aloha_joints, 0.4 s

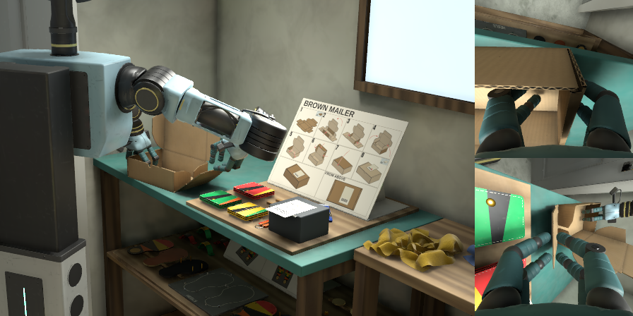R joints 16 68 -28 106 104 -55 -57, 470 -236 971, 27 67 -69, 26 64 72, 7, tips 19 -12 131, 19 11 131, -19 11 131, -19 -12 130. L joints 67 17 -82 57 68 -65 -70, 607 94 872, 21 -11 -97, 37 93 -2, 44, tips 19 30 131, 19 -30 131, -19 -29 131, -19 30 131. Torso joints 771. Base. Camera -1336 -968 1561, 90 34 -28, 35 -93 2
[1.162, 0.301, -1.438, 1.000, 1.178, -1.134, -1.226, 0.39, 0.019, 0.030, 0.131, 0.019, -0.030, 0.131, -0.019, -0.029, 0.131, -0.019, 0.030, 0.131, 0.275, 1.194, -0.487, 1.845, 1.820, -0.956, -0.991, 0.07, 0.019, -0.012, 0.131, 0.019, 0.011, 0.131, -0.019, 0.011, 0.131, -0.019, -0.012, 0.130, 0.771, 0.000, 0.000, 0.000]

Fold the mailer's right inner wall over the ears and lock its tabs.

[1.148, 0.286, -1.458, 0.983, 1.147, -1.109, -1.210, 0.52, 0.019, 0.030, 0.131, 0.019, -0.045, 0.134, -0.019, -0.030, 0.131, -0.019, 0.030, 0.131, 0.288, 1.063, -0.584, 1.706, 1.768, -0.910, -1.107, 0.09, 0.019, -0.014, 0.131, 0.019, 0.014, 0.131, -0.019, 0.014, 0.131, -0.019, -0.014, 0.131, 0.771, 0.000, 0.000, 0.000]
